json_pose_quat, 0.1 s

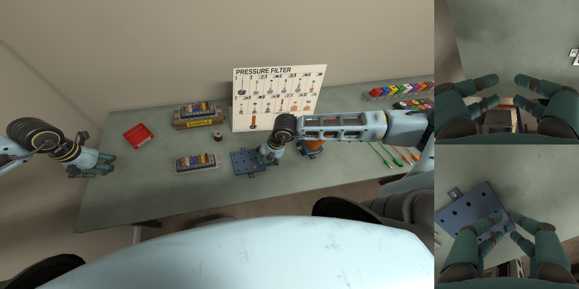R 351 -269 51, -1 0 -100, -50 -86 1, 12, tips 19 -14 131, 19 14 131, -19 14 131, -19 -14 131. L 382 350 137, 0 0 -100, 0 -100 0, 20, tips 19 18 109, 19 -18 109, -19 -18 109, -19 18 109. Base. Head -11 58. Camera 120 -13 624, 52 -10 -85, -19 -98 0
{"right": {"position": [0.351, -0.269, 0.051], "rotation": [0.002, 0.965, -0.261, -0.004], "gripper": 0.012, "thumb": [0.019, -0.014, 0.131], "index": [0.019, 0.014, 0.131], "middle": [-0.019, 0.014, 0.131], "ring": [-0.019, -0.014, 0.131]}, "left": {"position": [0.382, 0.350, 0.137], "rotation": [0.001, -1.000, -0.002, 0.000], "gripper": 0.020, "thumb": [0.019, 0.018, 0.109], "index": [0.019, -0.018, 0.109], "middle": [-0.019, -0.018, 0.109], "ring": [-0.019, 0.018, 0.109]}, "base": [0.000, 0.000, 0.000], "head": [-0.190, 1.016]}

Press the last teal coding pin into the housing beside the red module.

{"right": {"position": [0.351, -0.269, 0.038], "rotation": [0.001, 0.965, -0.261, -0.003]}, "left": {"ring": [-0.019, 0.018, 0.108]}}
